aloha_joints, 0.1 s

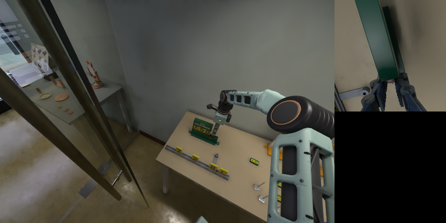R joints -20 61 26 68 -27 58 -58, 550 345 912, -1 -1 -100, 96 28 -1, 15. Torso joints 435. Base. Camera -22 195 1575, 50 52 -69, 72 -70 0
[-0.341, 1.064, 0.454, 1.185, -0.474, 1.006, -1.012, 0.11, 0.435, 0.000, 0.000, 0.000]

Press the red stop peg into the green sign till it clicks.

[-0.351, 1.077, 0.452, 1.158, -0.476, 1.008, -1.012, 0.00, 0.435, 0.000, 0.000, 0.000]
